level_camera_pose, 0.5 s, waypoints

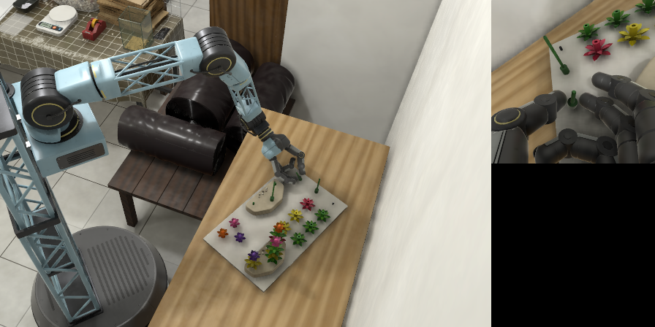R 266 1574 1188, 64 50 -58, -77 38 -52, 16, tips 0 -21 176, 30 32 178, 0 18 178, -30 -25 119. Base. Camera 2470, 3 79 62, 100 -4 0
R566893547564550442423538448016t500500500i500500500m500500500r500500500 B500500500

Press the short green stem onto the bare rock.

R566893547564550442424538448006t500505500m500495501
